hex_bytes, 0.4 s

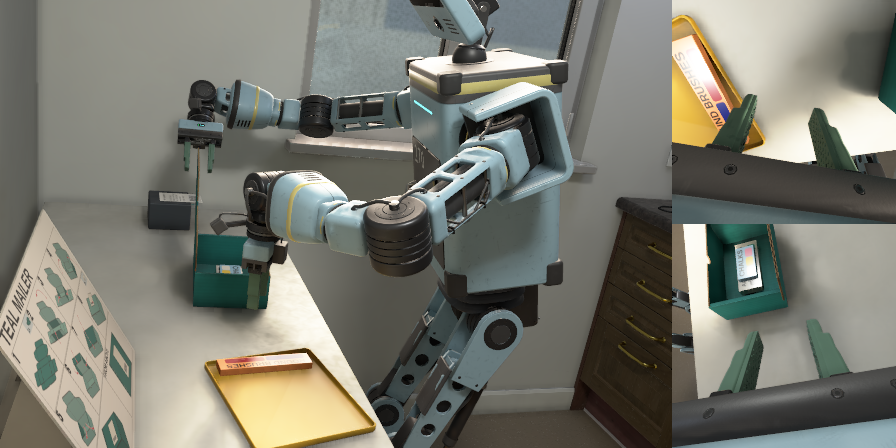R -289 426 1635, 14 72 -68, -98 -1 -20, 45. L -77 538 1161, 0 100 0, 14 0 99, 53. Base. Camera 636, 4 31 95, 99 -13 0

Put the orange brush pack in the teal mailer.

8008008008008008009746BD56E86F80080047084C800800800
